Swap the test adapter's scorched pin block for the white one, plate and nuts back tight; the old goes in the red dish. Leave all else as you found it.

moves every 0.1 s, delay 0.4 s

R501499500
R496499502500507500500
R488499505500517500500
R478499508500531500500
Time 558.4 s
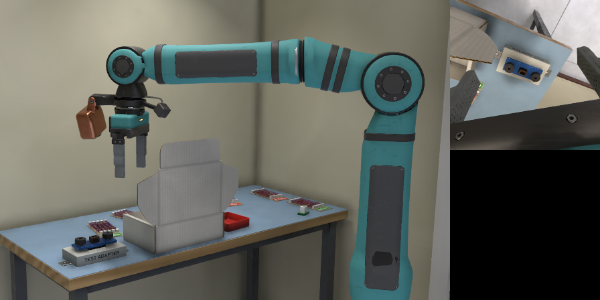C510 R446571585500600500476500403110

R470499511500542500500
R466504513500551500500
R465512514500557500500
R466522513500562500500
R468530513500565500500
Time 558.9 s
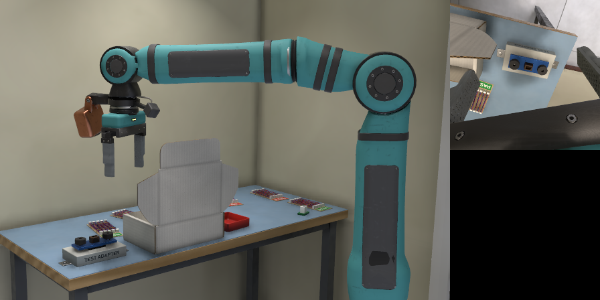C510 R440571587500600500448500414110

R469536512501567500500
R470539512501567500500
R472539510501566500500
R474537510500562500500
R478532508500553500500
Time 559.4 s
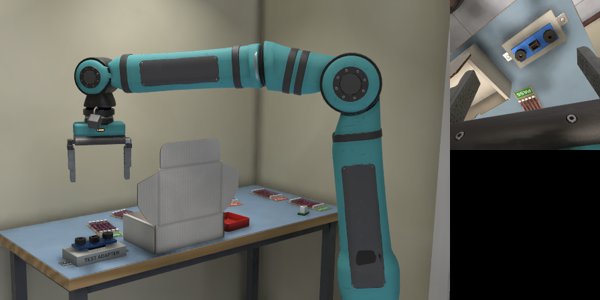C510 R425581593500600499401500489110

R483524507500541500500
R490515504500526501500
R496506502500513501500
hold
hold
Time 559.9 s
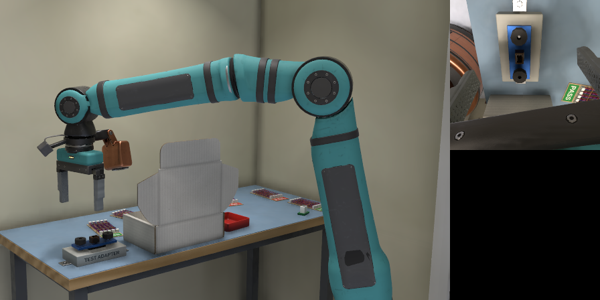C510 R414595597500600500424500565110

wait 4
R501498499
hold
hold
hold
R504509495500500500460
R507521490500500500460
R508534487500500500460
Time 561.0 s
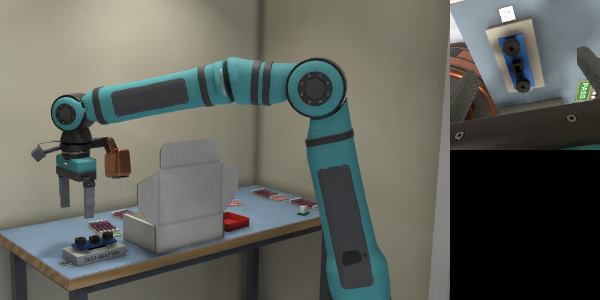C510 R413598597500600500436500576110

R507538488500500500460
R505534492500500500464
R503525496
R502514499
hold
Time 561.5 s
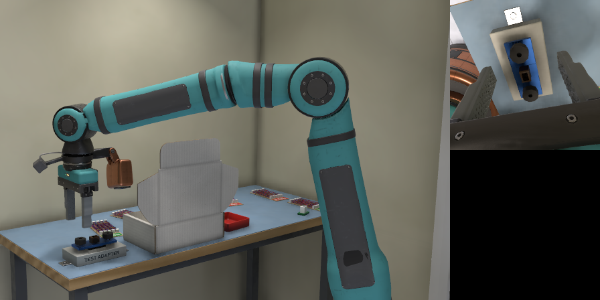C510 R415608594500600500436500577049

hold
hold
R501498500500500500466
hold
hold
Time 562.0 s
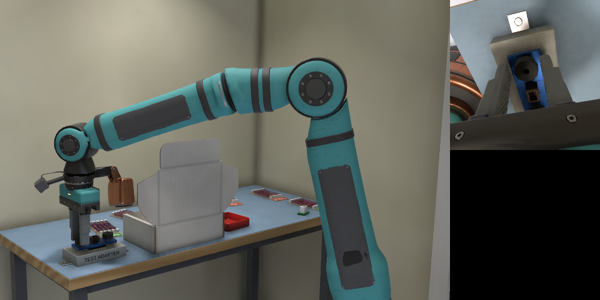C510 R415615593500600500436500577033

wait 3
R502498499500477500500
R502497500500454500500
R502497500500435500500
R502497500500431500500
R501497500500430500500
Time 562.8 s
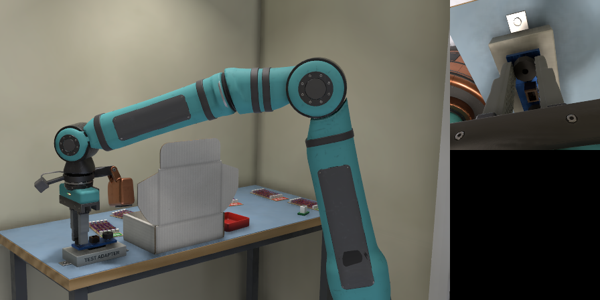C510 R415615593500600500432500574023

R501497500500430500500
R501497500500430500500
R501497500500431500500
R501497500500431500500
R500497500500431500500
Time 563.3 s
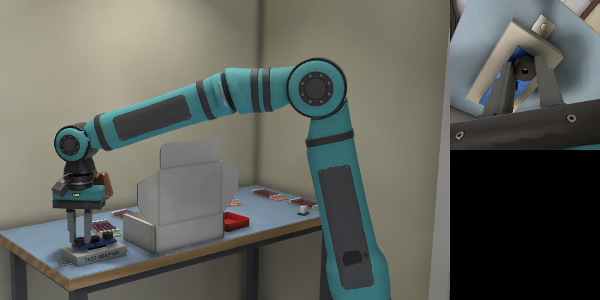C510 R415615593500600500401500483023

R500497500500431500500
R500497500500431500500
R500496500500431500500
R500496500500430500500
R500496499500430500500
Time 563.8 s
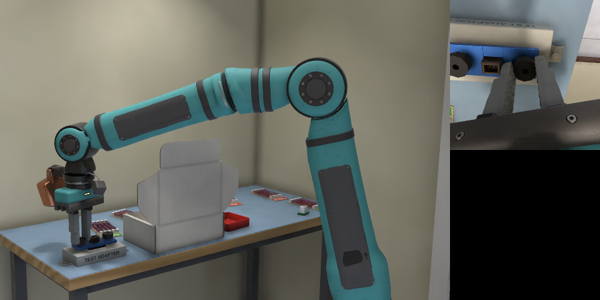C510 R415615593500600500464500407023

R500496499500430500500
R500496499500431500500
R500496499499431500500
R500496499499431500500
R500496499499431500500
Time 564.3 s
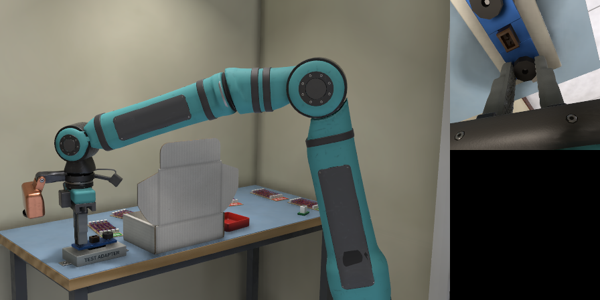C510 R415615593500600500554500416023

R501496498499430500500
R501496498500430500500
R501496498500430500500
R501496498500433499500
R502496498500443499500
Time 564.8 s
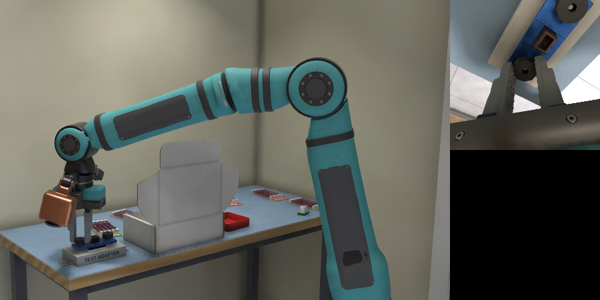C510 R415615594500600500599500513023

R502496499500455499500
R502496499500473499500
hold
hold
hold
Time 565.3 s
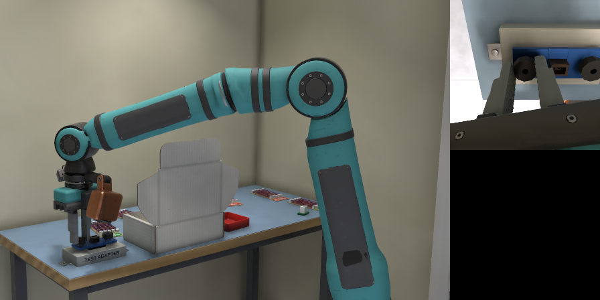C510 R415615593499600500554500584023

hold
R502497499500500499510
R503496499500501499504
R503492499500503499500
R502489500500510500500
R501491500500528500500
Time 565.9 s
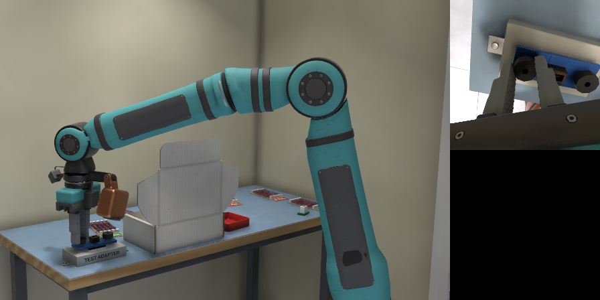C510 R415615593499600500539500592023

R501495500500548500500
R501498500500562500500
R501499500500568500503
R501498500500569500500
R501498500500569500500
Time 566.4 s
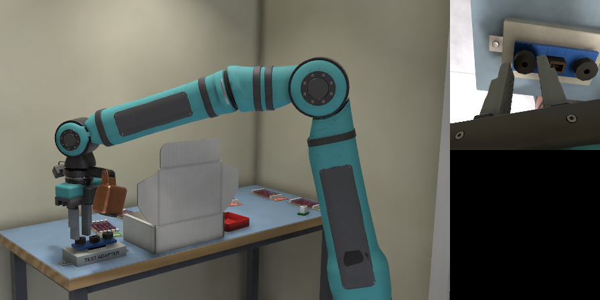C510 R416612593500600500562500578027

R501499500500568500500
R501499500500568501500
R501499500500569501500
R501498500500569501500
R501499500500569500500
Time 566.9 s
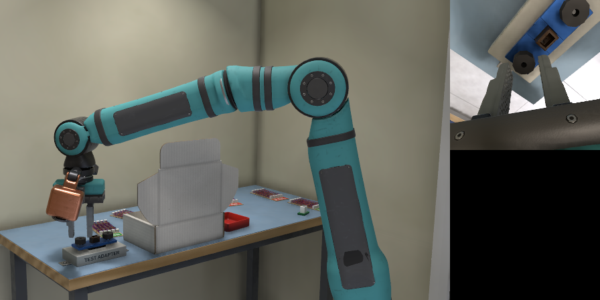C510 R415611593501600500600499498030

R501499500500568500500
R501499500500568500500
R501499500500568500500
R501498500501569500500
R501499500501569500500
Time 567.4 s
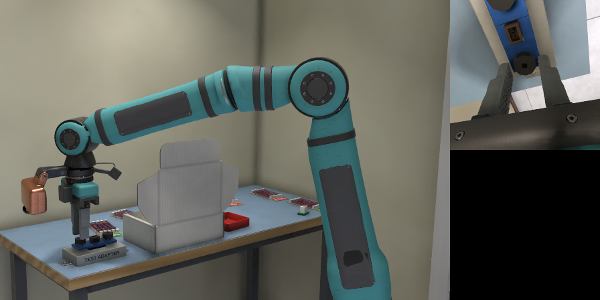C510 R415612593500600500541500409030

R500499499501569500500
R501499499500568500500
R501499500500568500500
R501499500500567500500
R501504500501562500500
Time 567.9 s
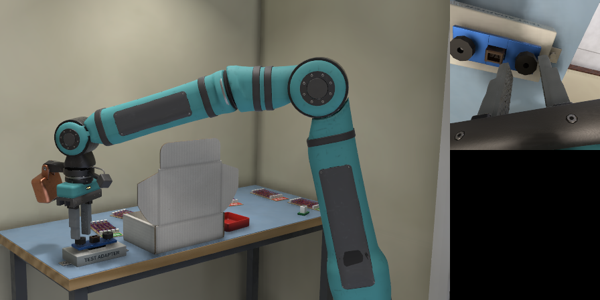C510 R416612593500600500444500417030

R500508500500552500500
R501508500500534500500
R501504500500516500470
hold
hold
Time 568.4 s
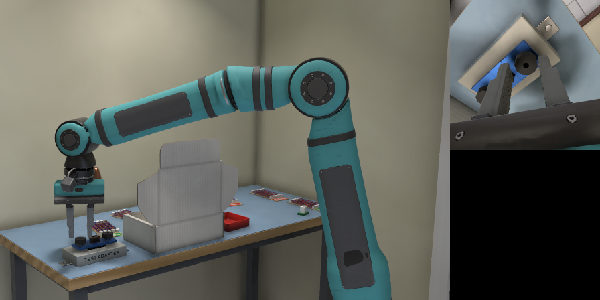C510 R416613593500600500400500498030

hold
R502498499500496500500
R502498499500477500500
R502498499500456500500
R502498499500439500500
R502498499500433500500
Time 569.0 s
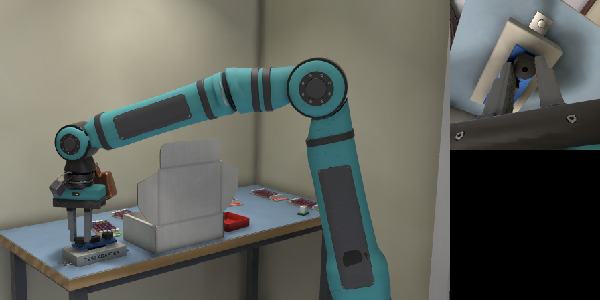C510 R415614593500600500401500513023

R502498499500432500500
R502498499500432500500
R502498499500432500500
R502498500500431500500
R502498500500431500500
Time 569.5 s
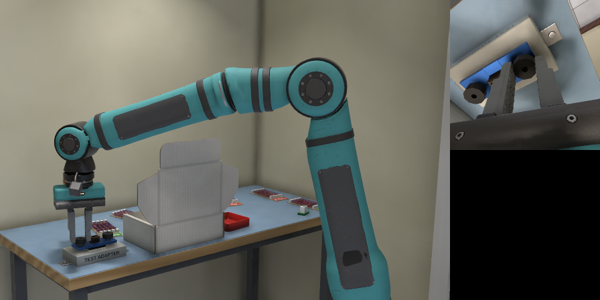C510 R415614593500600500411500454023

R502498500500432500500
R502498500500432500500
R502498500500432499500
R502498500500431499500
R502498500500431499500
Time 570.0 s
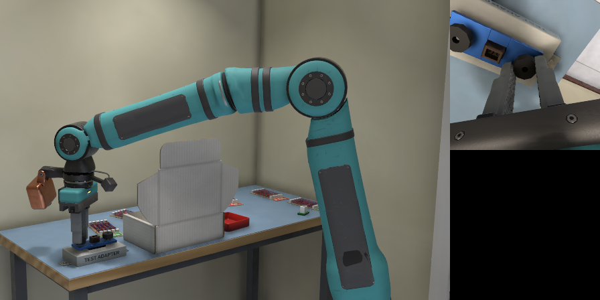C510 R415614593500600500491500400023

R502498500500432499500
R502498500500432500500
R502498500500432500500
R502498500500431500500
R502498500500431500500
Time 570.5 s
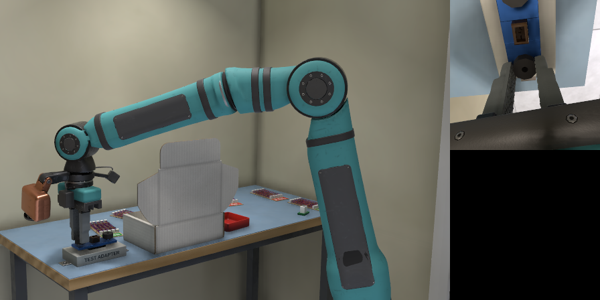C510 R415614593500600500585500447023

R502498500500432500500
R502498500500434500500
R502498500500442500500
R501498500500454500500
R501498500500472500500
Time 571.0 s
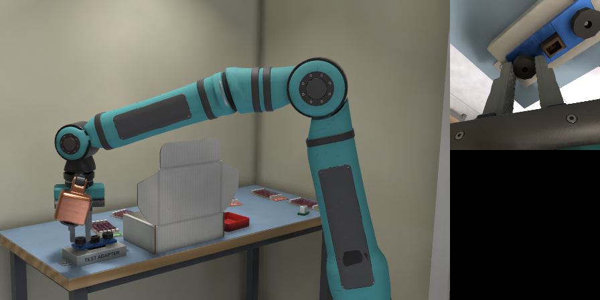C510 R415614593500600500590500544023

hold
R501498500500496500500
hold
hold
R501498500500500500510
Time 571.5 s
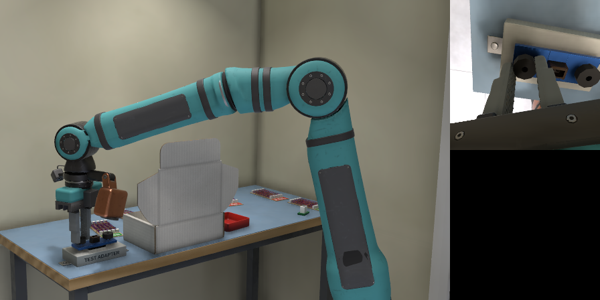C510 R415614593500600500542500591023

R501498500500500500504
hold
hold
hold
R501495500500502500500
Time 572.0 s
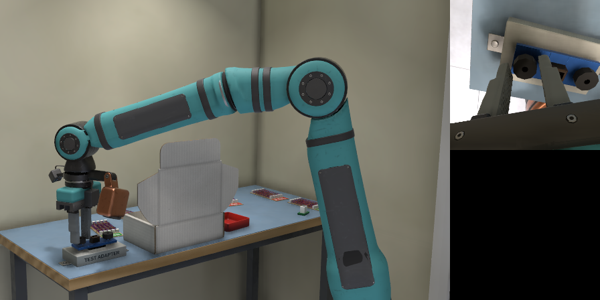C510 R415614593500600500539500592029

R501490500500509500500
R501490500500527500500
R501494500500547500500
R501498500500561500500
R501499500500567500503
R501498500500568500500
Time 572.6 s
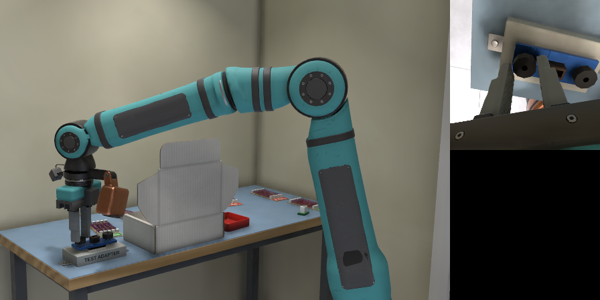C510 R415612593500600500545500590027

R501498500500568500500
R501499500500567500500
R501499500500567500500
R501499500500567500500
R501499500501568500500
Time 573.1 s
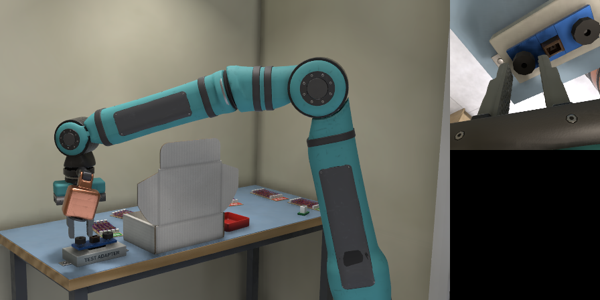C510 R415611593500600500598500520030

R501499499501568501500
R501499499501568501500
R501498499500567501500
R501498500500567500500
R501499500500567500500
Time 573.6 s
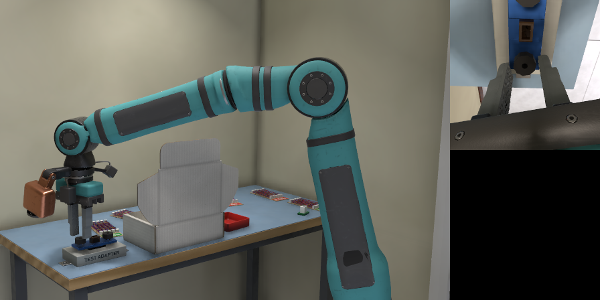C510 R415611593501600500576499435030

R501499500500567500500
R501499500500568500500
R501498500500568500500
R501499500501568500500
R501499500501567500500
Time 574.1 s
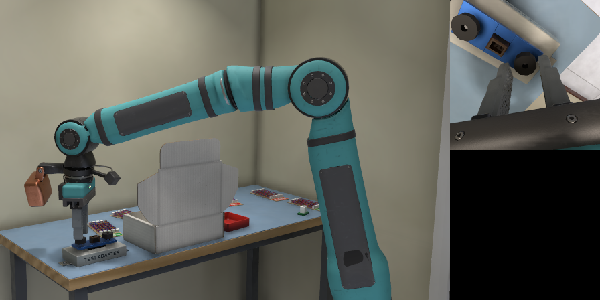C510 R415611593500600500476500403030

R501499500500567500500
R501499500500567500500
R501499500500567500500
R500503499500562500500
R500507499500555500500
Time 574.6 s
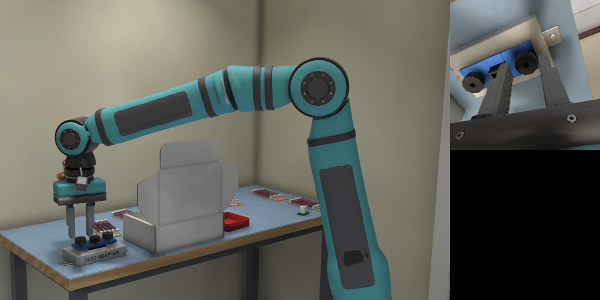C510 R416611593500600500405500469030

R501507500500537500500
R501504500500519500470
hold
hold
hold
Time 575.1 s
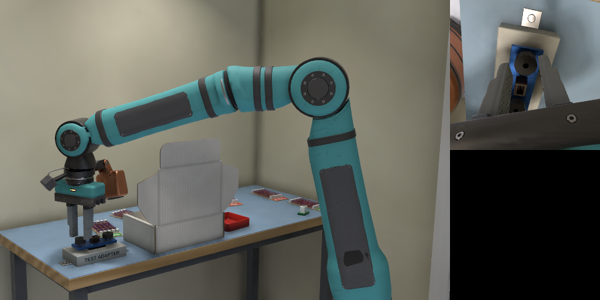C510 R415613593500600500418500557030

R501499499500497500500
R501499499500479499500
R501499499500456499500
R501499499500438500500
R501499499500431500500
R502499499500430500500
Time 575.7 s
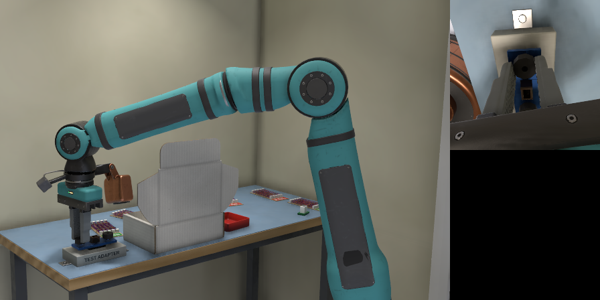C510 R415614593500600500423500564023

R502499499500430500500
R502499499500429499500
R502499499500429499500
R502499499500429500500
R502499499500430500500
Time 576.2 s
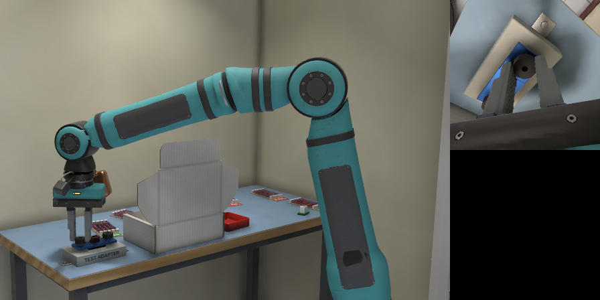C510 R415614594500600500402500480023

R502499499500430499500
R502499499500430499500
R503499500500429499500
R503499500500429500500
R503499500500429500500
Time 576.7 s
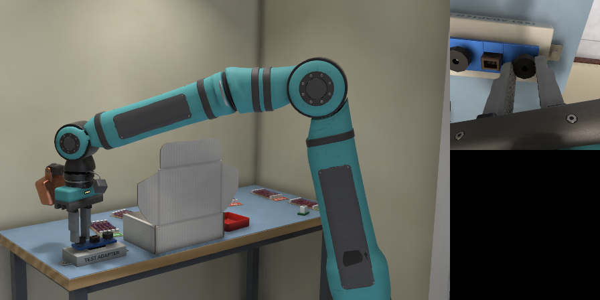C510 R415614593499600500468500405023

R503499500500430500500
R502499500500430499500
R502499500501429499500
R502499500501429500500
R502499500501429500500
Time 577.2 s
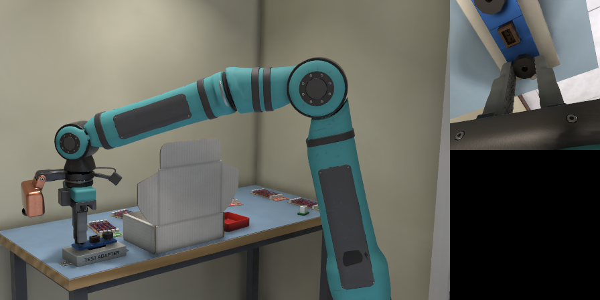C510 R415614593499600500557500418023

R502499501500430500500
R502499501500430500500
R502499501500430500500
R501499501500438500500
R501499500500450500500
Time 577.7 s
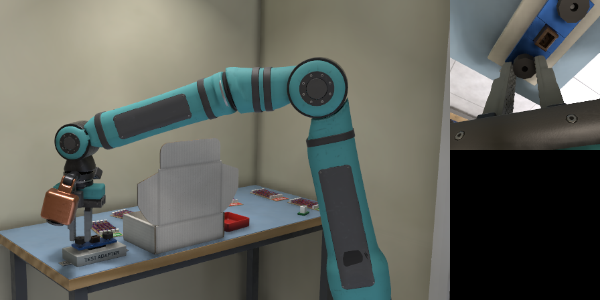C510 R415614593500600500598500518023

R501499500501468500500
hold
hold
R501499500500499500500
hold
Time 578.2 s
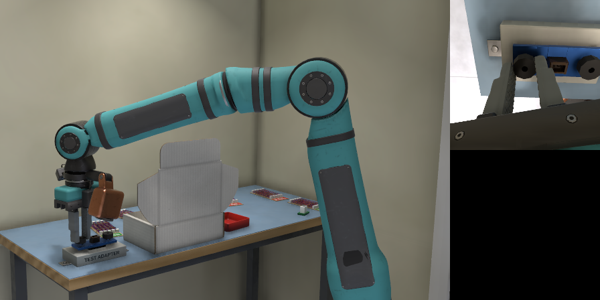C510 R415614593500600500551500586023

hold
R501499500500500500510
R501499500500500500504
hold
hold
hold
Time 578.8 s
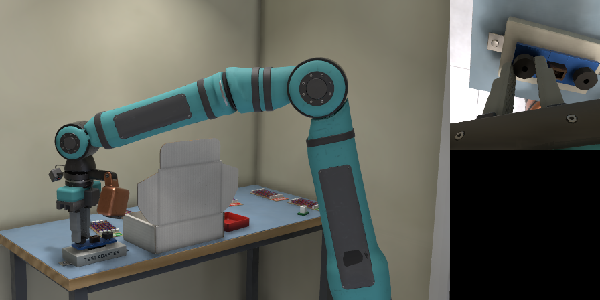C510 R415614593500600500539500592023

R501495500500502500500
R501491500500507500500
R501490500500524500500
R501493500500544500500
R501497500500559500500
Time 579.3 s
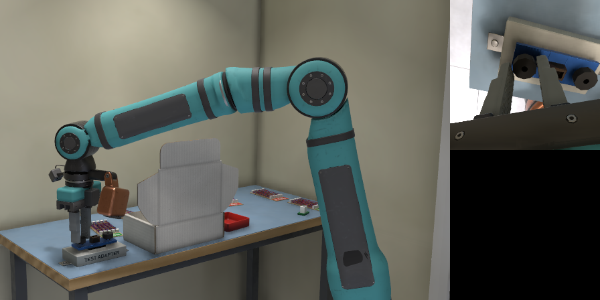C510 R415614593500600500539500592027

R501499500500566500503
R501499500500567500500
R501499500500568500500
R501498500500568500500
R501498500500568500500
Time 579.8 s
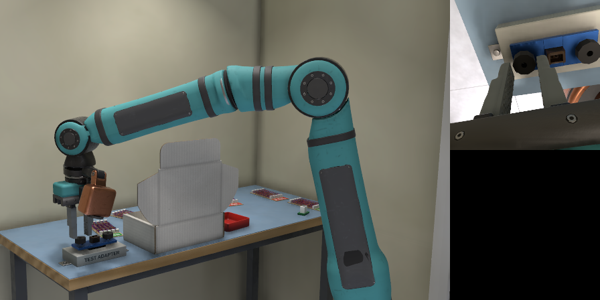C510 R415611593500600500580500561027

R501499500500568500500
R501499500500568500500
R501499500501568501500
R501498500501567501500
R501499499501567500500
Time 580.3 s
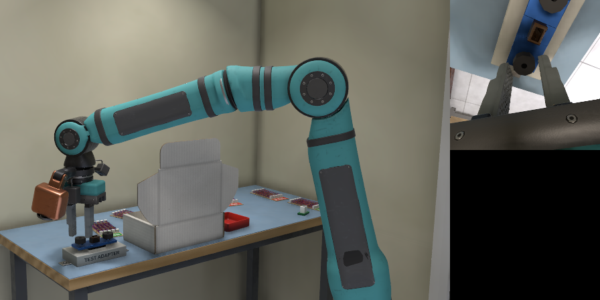C510 R415611593501600500589499455030

R501499499500568500500
R500499500500568500500
R501498500500568501500
R501498500500567500500
R501499500500568500500
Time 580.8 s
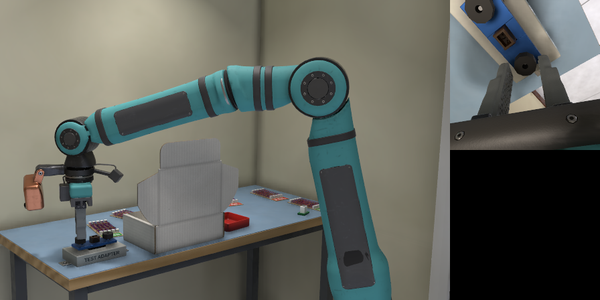C510 R416611593500600500509500400030

R501499500500568500500
R501499500501568500500
R501499499501567500500
R501499499500567500500
R500499500500567500500
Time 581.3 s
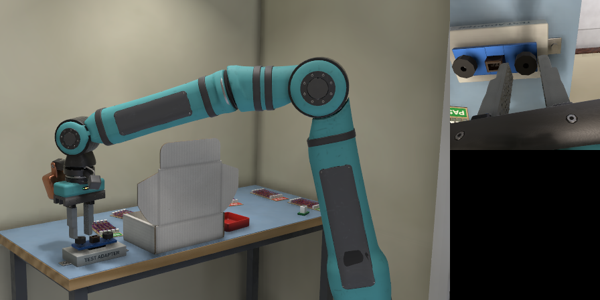C510 R415611593500600499420500440030

R501502500500564500500
R501506500500557499500
R501507500500541500500
R501505500500522500470
R501501500
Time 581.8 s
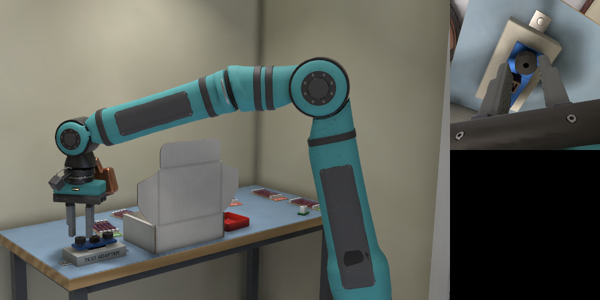C510 R415611593500600500406500534030

hold
hold
hold
R501499499500484500500
R501499499500462500500
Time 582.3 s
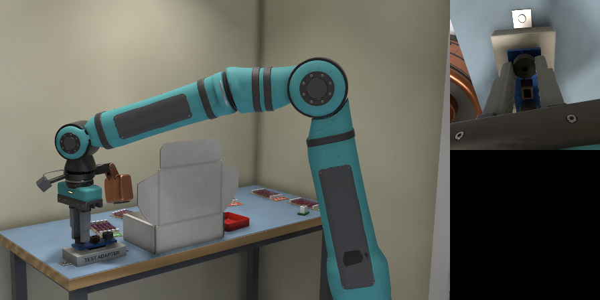C510 R415614593500600500425500566023

R501499499500442500500
R501499499500434500500
R502499499500431500500
R502499499500431499500
R502499499500431499500
R502499499500431499500
R502499499500431500500
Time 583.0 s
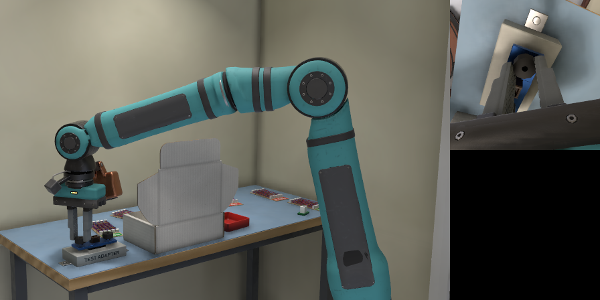C510 R415614594500600500400500508023

R502499499500431500500
R502499499500432499500
R502499499500432499500
R503499500500431500500
R503499500500431500500
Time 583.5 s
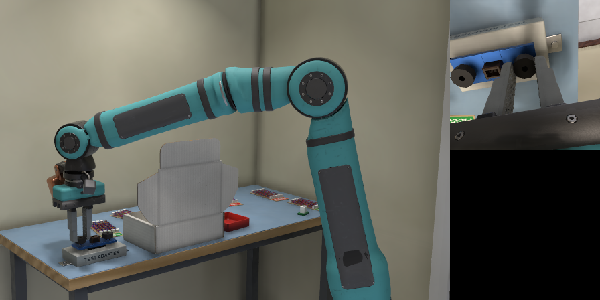C510 R415614593499600500440500420023

R503499500500431500500
R503499500500431499500
R502499500500431499500
R502499500501431500500
R502499500500432500500
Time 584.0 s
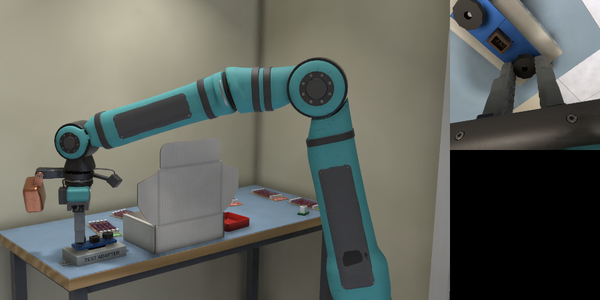C510 R415613593499600500527500404023

R502498500501432500500
R502497501500432500500
R502496501500431500500
R502495501500431500500
R502495501501438500500
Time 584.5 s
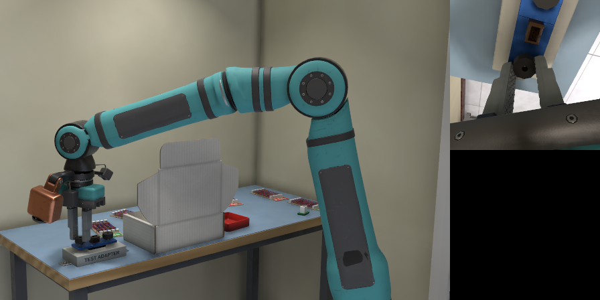C510 R415613593500600500598500481023

R501495500501448500500
R501498500501466500500
R501498500500482499500
hold
hold
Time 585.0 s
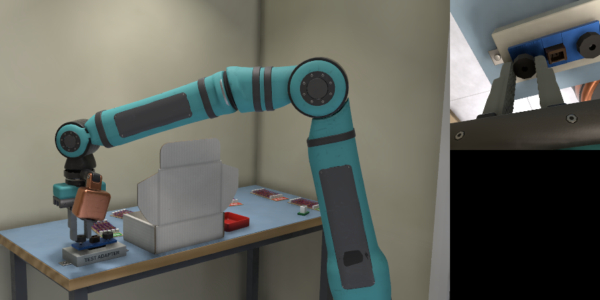C510 R415612593499600500571501571023

hold
R501490500
R500481501500502500500
R497474504500512501500
R493476509500524501500
